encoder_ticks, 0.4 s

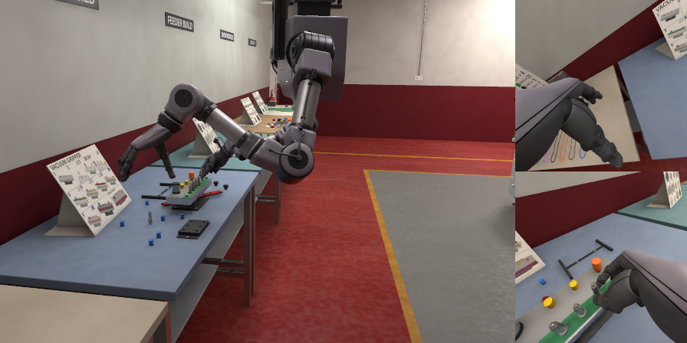R joints -29 27 102 -14 -38 118, 370 -446 124, 56 30 -77, 30 -94 -16, 0, tips 14 36 124, 21 57 125, 5 45 63, -12 43 56, -28 40 52. L joints 10 30 120 26 -90 14, 498 375 336, 0 0 -100, -100 0 0, 96, tips 15 12 123, 26 -105 124, 5 -106 125, -16 -106 122, -40 -102 103. Torso joints 689. Base. Camera 343 1475 615, -11 -96 -24, -99 11 1
1717,2350,3208,1890,1612,3386,0,14,36,124,21,57,125,5,45,63,-12,43,56,-28,40,52,2163,2384,3413,2344,1027,2210,96,15,12,123,26,-105,124,5,-106,125,-16,-106,122,-40,-102,103,689,0,0,2048

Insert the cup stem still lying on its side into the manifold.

1725,2337,3186,1869,1633,3400,0,17,39,123,21,53,124,5,44,66,-12,42,58,-28,39,53,2162,2384,3413,2345,1027,2210,96,15,12,123,26,-105,124,5,-106,125,-16,-106,122,-40,-102,103,689,0,0,2048
